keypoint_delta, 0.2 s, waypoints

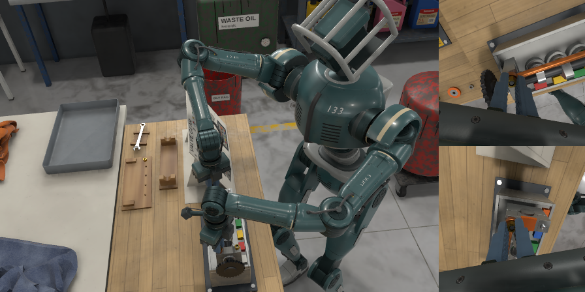R -76 1070 945, 0 100 1, 89 0 46, 12. L -57 1072 722, 0 100 2, 47 -2 88, 12. Base. Camera 1257, -4 68 73, 100 5 0

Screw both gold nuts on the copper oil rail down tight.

R500500500489500489511500511 L501500498501500483498500516 B500500500
